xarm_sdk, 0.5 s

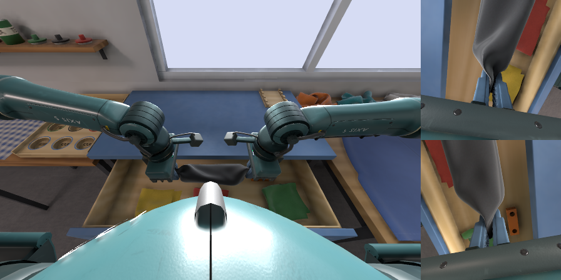R 311 -116 831, 6 9 -99, 100 0 6, 7. L 304 105 833, 4 -7 -100, -100 0 -4, 7. Base. Head 0 49. Camera 107 0 1210, 66 0 -75, 0 -100 0
right.set_servo_cartesian([310.6, -116.1, 830.9, 176.7, -5.1, 90.6])
right.set_gripper_position(57)
left.set_servo_cartesian([304.2, 104.6, 832.5, -177.5, -4.2, -90.1])
left.set_gripper_position(55)
base.move(0.0, 0.0, 0.0)
head.move(0.1, 48.8)

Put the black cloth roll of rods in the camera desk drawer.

right.set_servo_cartesian([306.9, -115.9, 783.4, 176.7, -5.2, 90.6])
right.set_gripper_position(46)
left.set_servo_cartesian([299.8, 104.4, 785.9, -177.1, -4.7, -90.2])
left.set_gripper_position(45)
